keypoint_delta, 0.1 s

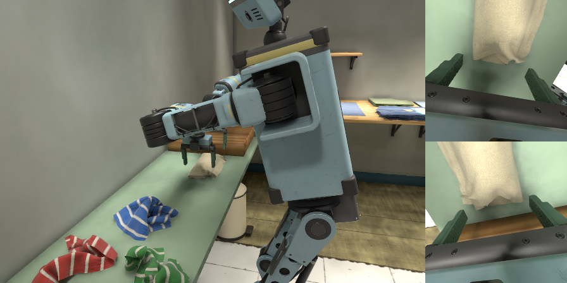R -17 483 1359, -3 99 -10, -96 0 28, 110. L -70 482 1148, 2 99 10, 96 0 -29, 110. Base. Camera 548, -1 32 95, 100 3 0

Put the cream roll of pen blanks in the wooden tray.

R496519491503500511503500511 L507519511496500490496500491 B500500500
